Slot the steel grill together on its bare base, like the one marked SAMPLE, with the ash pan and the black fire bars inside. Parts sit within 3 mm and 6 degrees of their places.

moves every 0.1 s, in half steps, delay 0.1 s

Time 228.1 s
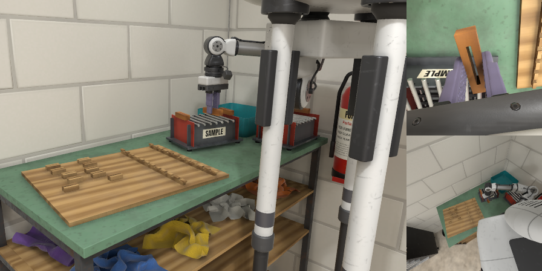C514 R517559569499600500431499428021e610512577

R615504570500496500500e602532429
R617502571501496499500e595506419
R618502570e582490415
R621502567501498499500e571498419
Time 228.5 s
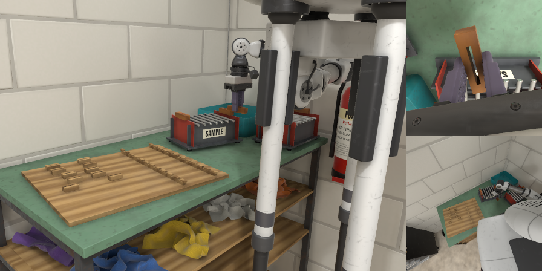C514 R537560582499600500433499426021e626516565

R620502566500496500500e559516429
R618500564e549520436
R617498560501498499500e538486437
R598504548501498499500e527478448
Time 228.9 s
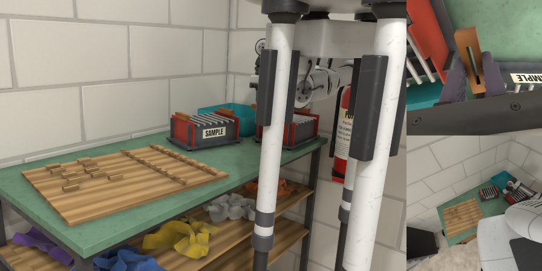C514 R562560596499600500434499425021e639517550

R562518531e515490470
R529524516
hold
hold
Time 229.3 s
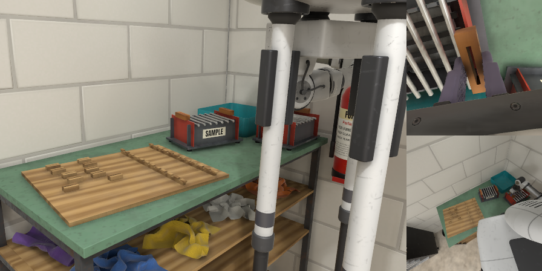C514 R576563603500600500435500424021e643516542

R499500499
hold
hold
hold
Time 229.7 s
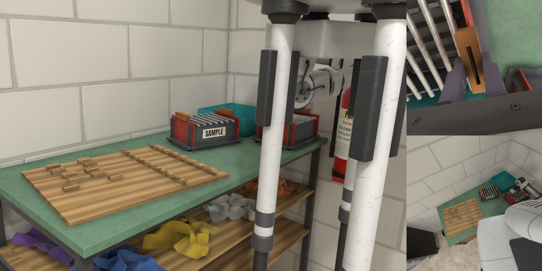C514 R576564603500600500435500424021e643516542

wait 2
R500504500
R499508499
R497510497
R499510499
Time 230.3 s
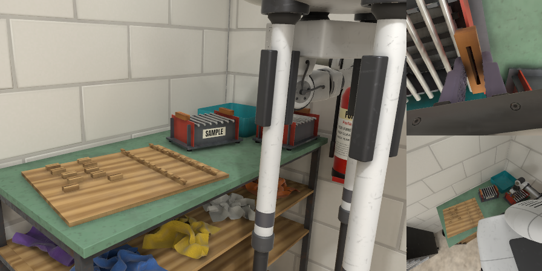C514 R576565603500600500435500424021e643516542

R500510500
R501508501
R501506501
hold
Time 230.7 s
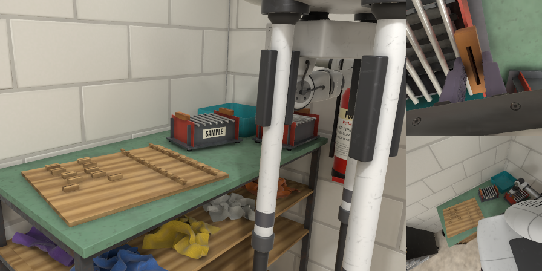C514 R576566603500600500435500424021e643517542

R500502503
R502504504
R501506501
R500508500
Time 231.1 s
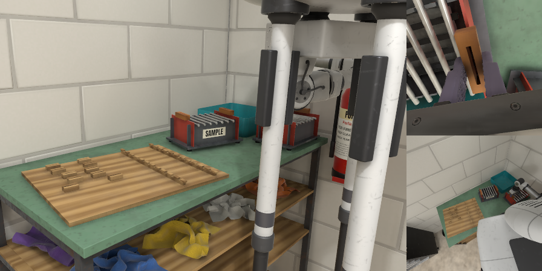C514 R576567604500600500435500424021e643518543

R499510499
R499512499
R500512497
R501512499
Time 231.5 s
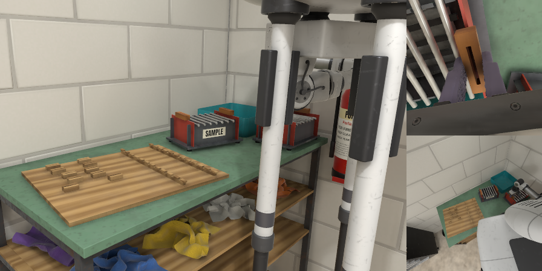C514 R576569603500600500435500424021e643519543

R500510500
R500506500
hold
hold
R500502500500500500511
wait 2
